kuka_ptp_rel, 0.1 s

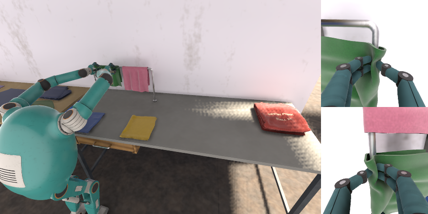R joints 130 43 -108 71 26 -46 -77, 825 -93 1141, 99 0 -13, -13 0 -99, 6, tips 0 -12 143, 12 11 146, -12 11 146. L joints 113 39 -73 67 -163 55 79, 827 75 1143, 99 2 -14, 14 0 99, 9, tips 0 11 144, 12 -15 147, -12 -15 147. Torso joints 414. Base. Camera -526 -918 1683, 80 24 -55, 25 -97 -6

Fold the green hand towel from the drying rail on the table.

R: PTP_REL {A1 0.13, A2 0.24, A3 0.02, A4 0.52, A5 -0.05, A6 -0.27, A7 0.07}
R: GRIP(0.0)
L: PTP_REL {A1 -0.04, A2 0.09, A3 0.02, A4 0.34, A5 -0.08, A6 0.23, A7 0.10}
L: GRIP(0.0)
